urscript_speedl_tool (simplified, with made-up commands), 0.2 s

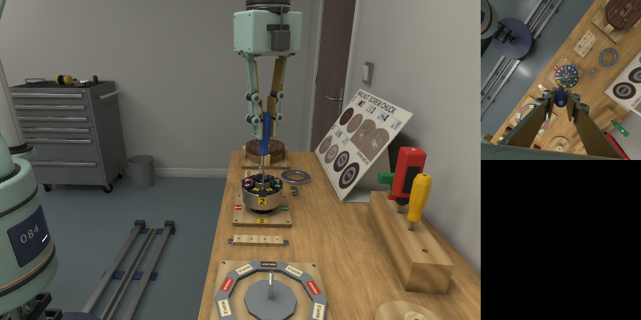R 55 190 670, 0 100 0, 89 0 46, 25. Camera 432, 0 38 93, 100 0 0

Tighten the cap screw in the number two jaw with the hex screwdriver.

speedl(in_tool([0.000, -0.001, 0.003, 0.00, 0.00, -1.52]), a=5)
rq_move(255)
